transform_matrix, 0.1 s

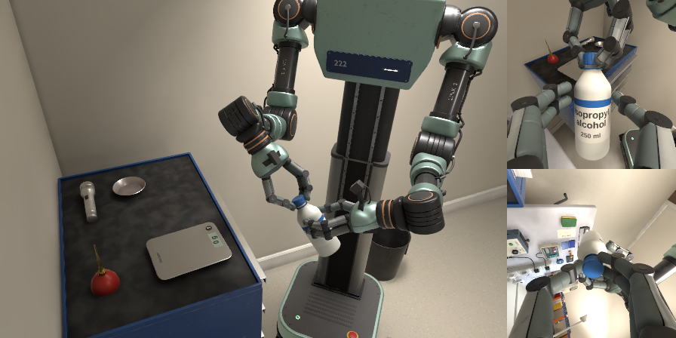R 532 -64 222, 8 65 -75, -81 48 33, 19, tips 0 -18 144, 12 16 146, -12 19 146. L 538 -12 190, -5 -91 -40, -99 9 -8, 58, tips 0 38 145, 12 -37 146, -12 -37 146. Camera 1272 130 808, -77 -32 -55, -38 92 1
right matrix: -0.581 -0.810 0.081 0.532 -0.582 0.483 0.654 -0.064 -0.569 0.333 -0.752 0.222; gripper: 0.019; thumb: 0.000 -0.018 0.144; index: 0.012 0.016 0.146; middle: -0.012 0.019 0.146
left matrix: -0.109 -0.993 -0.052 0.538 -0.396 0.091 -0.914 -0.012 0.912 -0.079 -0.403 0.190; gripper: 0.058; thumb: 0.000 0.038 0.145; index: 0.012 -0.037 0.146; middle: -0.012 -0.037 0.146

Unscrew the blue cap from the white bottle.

right matrix: -0.611 -0.785 0.102 0.530 -0.558 0.519 0.647 -0.079 -0.561 0.338 -0.755 0.220; gripper: 0.004; thumb: 0.000 0.002 0.135; index: 0.012 0.002 0.140; middle: -0.012 0.000 0.137
left matrix: -0.109 -0.993 -0.053 0.540 -0.396 0.092 -0.914 0.017 0.912 -0.078 -0.403 0.202; gripper: 0.087; thumb: 0.000 0.054 0.145; index: 0.012 -0.051 0.146; middle: -0.012 -0.051 0.146
